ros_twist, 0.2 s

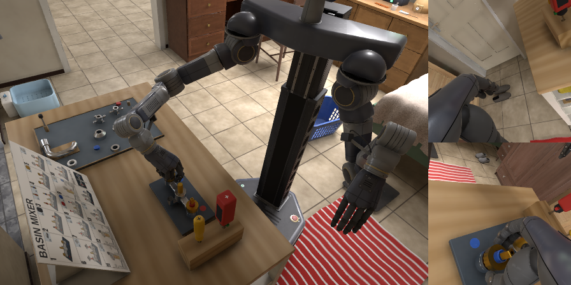R 515 -176 908, 1 0 -100, -37 93 0, 42, tips 14 18 124, 24 75 125, 6 75 126, -10 40 65, -22 39 59. L 347 351 1016, 0 0 -100, -100 0 0, 96, tips 15 12 123, 21 -106 124, 4 -106 125, -13 -107 122, -28 -104 102. Base. Camera 937 320 1693, -58 -43 -70, -62 78 4

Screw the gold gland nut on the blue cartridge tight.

right_twist: {linear: {x: 0.001, y: 0.001, z: 0.002}, angular: {x: -0.01, y: 0.01, z: 1.00}}
right_gripper: {position: 0.036}
right_thumb: {thumb_x: 0.004, thumb_y: 0.017, thumb_z: 0.000}
right_index: {index_x: 0.000, index_y: -0.018, index_z: 0.000}
right_middle: {middle_x: 0.005, middle_y: -0.024, middle_z: -0.005}
right_ring: {ring_x: 0.000, ring_y: 0.000, ring_z: 0.000}
right_little: {little_x: 0.000, little_y: 0.000, little_z: 0.000}
left_twist: {linear: {x: 0.000, y: 0.000, z: 0.000}, angular: {x: 0.00, y: 0.00, z: 0.00}}
left_gripper: {position: 0.096}
left_thumb: {thumb_x: 0.000, thumb_y: 0.000, thumb_z: 0.000}
left_index: {index_x: 0.000, index_y: 0.000, index_z: 0.000}
left_middle: {middle_x: 0.000, middle_y: 0.000, middle_z: 0.000}
left_ring: {ring_x: 0.000, ring_y: 0.000, ring_z: 0.000}
left_little: {little_x: 0.000, little_y: 0.000, little_z: 0.000}
cmd_vel: {linear: {x: 0.000, y: 0.000}, angular: {z: 0.00}}
